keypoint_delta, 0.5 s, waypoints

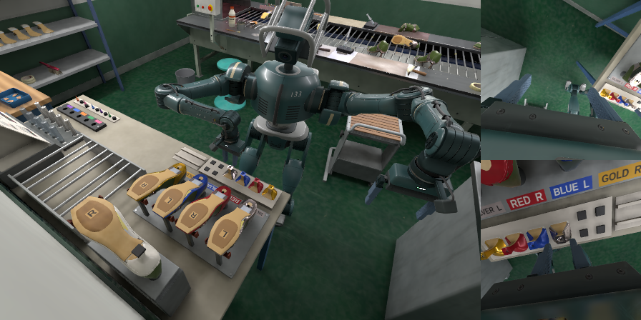R -24 714 671, -1 100 -1, -85 0 53, 35. L 400 493 317, 0 100 0, -94 0 35, 110. Base. Camera 1620, 2 72 69, 100 -3 0

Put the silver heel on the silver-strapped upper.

R500545499 L500500500 B500500500
